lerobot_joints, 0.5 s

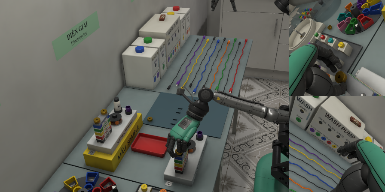R joints 129 62 -76 97 -94 97 -147, 518 -297 339, 0 0 -100, 100 0 0, 96, tips 15 -12 123, 21 106 124, 4 106 125, -13 107 122, -28 104 102. L joints 107 82 -82 80 55 -80 55, 523 641 150, 3 5 -100, -52 -85 -6, 29, tips 15 -25 125, 23 -69 125, 6 -69 125, -10 -41 66, -22 -39 59. Torso joints 189. Base. Camera 292 1412 929, 34 -76 -56, -93 -35 -8
{"right_j1.pos": 128.6, "right_j2.pos": 62.5, "right_j3.pos": -75.5, "right_j4.pos": 96.6, "right_j5.pos": -93.7, "right_j6.pos": 96.5, "right_j7.pos": -146.6, "right_grip.pos": 100, "right_thumb_x.pos": 15.0, "right_thumb_y.pos": -12.0, "right_thumb_z.pos": 123.1, "right_index_x.pos": 21.1, "right_index_y.pos": 105.6, "right_index_z.pos": 124.2, "right_middle_x.pos": 4.0, "right_middle_y.pos": 106.3, "right_middle_z.pos": 125.3, "right_ring_x.pos": -12.5, "right_ring_y.pos": 106.7, "right_ring_z.pos": 121.6, "right_little_x.pos": -28.1, "right_little_y.pos": 104.4, "right_little_z.pos": 102.2, "left_j1.pos": 106.8, "left_j2.pos": 82.5, "left_j3.pos": -82.0, "left_j4.pos": 80.1, "left_j5.pos": 55.3, "left_j6.pos": -80.0, "left_j7.pos": 55.1, "left_grip.pos": 30, "left_thumb_x.pos": 14.7, "left_thumb_y.pos": -24.7, "left_thumb_z.pos": 124.6, "left_index_x.pos": 23.4, "left_index_y.pos": -68.9, "left_index_z.pos": 125.2, "left_middle_x.pos": 6.4, "left_middle_y.pos": -68.9, "left_middle_z.pos": 125.3, "left_ring_x.pos": -9.9, "left_ring_y.pos": -40.6, "left_ring_z.pos": 65.8, "left_little_x.pos": -21.6, "left_little_y.pos": -39.1, "left_little_z.pos": 59.3, "t1.pos": 189.3, "forward.pos": 0.0, "left.pos": 0.0, "turn_left.pos": 0.0}

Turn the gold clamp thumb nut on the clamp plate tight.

{"right_j1.pos": 128.6, "right_j2.pos": 62.5, "right_j3.pos": -75.5, "right_j4.pos": 96.6, "right_j5.pos": -93.7, "right_j6.pos": 96.5, "right_j7.pos": -146.6, "right_grip.pos": 100, "right_thumb_x.pos": 14.9, "right_thumb_y.pos": -12.0, "right_thumb_z.pos": 123.1, "right_index_x.pos": 21.1, "right_index_y.pos": 105.6, "right_index_z.pos": 124.3, "right_middle_x.pos": 3.9, "right_middle_y.pos": 106.3, "right_middle_z.pos": 125.3, "right_ring_x.pos": -12.6, "right_ring_y.pos": 106.7, "right_ring_z.pos": 121.6, "right_little_x.pos": -28.2, "right_little_y.pos": 104.3, "right_little_z.pos": 102.2, "left_j1.pos": 106.7, "left_j2.pos": 82.4, "left_j3.pos": -82.0, "left_j4.pos": 80.1, "left_j5.pos": 55.3, "left_j6.pos": -80.0, "left_j7.pos": 55.0, "left_grip.pos": 20, "left_thumb_x.pos": 14.7, "left_thumb_y.pos": -25.8, "left_thumb_z.pos": 123.8, "left_index_x.pos": 23.4, "left_index_y.pos": -60.9, "left_index_z.pos": 125.2, "left_middle_x.pos": 6.4, "left_middle_y.pos": -59.0, "left_middle_z.pos": 125.3, "left_ring_x.pos": -9.9, "left_ring_y.pos": -40.2, "left_ring_z.pos": 65.3, "left_little_x.pos": -21.4, "left_little_y.pos": -39.1, "left_little_z.pos": 59.4, "t1.pos": 189.3, "forward.pos": 0.1, "left.pos": -0.1, "turn_left.pos": 0.0}
